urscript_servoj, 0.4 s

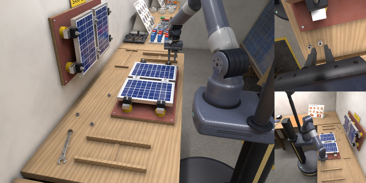R joints 60 48 79 0 52 23, 309 -436 59, 1 -1 -100, 99 11 1, 25. Torso joints 533. Base. Camera 258 873 604, 17 -84 -52, -98 -21 1
servoj([1.0534, 0.8431, 1.3874, 0.0046, 0.9008, 0.4079])
rq_move(197)
set_torso([0.533])
set_base([0.000, 0.000, 0.0000])

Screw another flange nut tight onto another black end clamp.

servoj([1.0518, 0.8628, 1.3919, 0.0052, 0.8781, 0.4178])
set_base([0.000, 0.000, -0.0001])
